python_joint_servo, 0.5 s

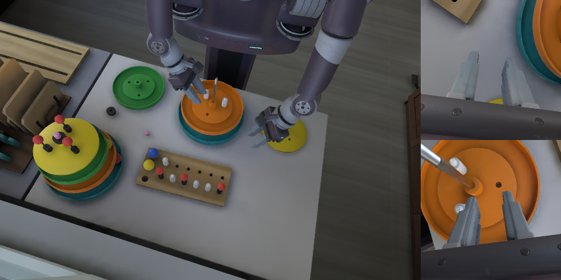R joints 4 2 53 115 84 33 20, 325 -87 147, 13 54 -83, 97 -26 -1, 32. L joints 2 25 33 102 65 26 46, 436 114 122, 14 -40 -91, -94 -33 0, 32. Torso joints 709. Base. Camera 837 -24 887, -44 0 -90, -16 98 8
right.servo_j([0.073, 0.027, 0.928, 2.011, 1.472, 0.578, 0.343])
right.gripper.move(0.032)
left.servo_j([0.042, 0.443, 0.578, 1.780, 1.142, 0.462, 0.799])
left.gripper.move(0.032)
torso.move(0.709)
base.move(0.000, 0.000, 0.000)

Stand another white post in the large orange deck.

right.servo_j([-0.061, 0.437, 0.626, 1.710, 1.293, 0.494, 0.797])
left.servo_j([0.042, 0.442, 0.579, 1.781, 1.142, 0.463, 0.797])
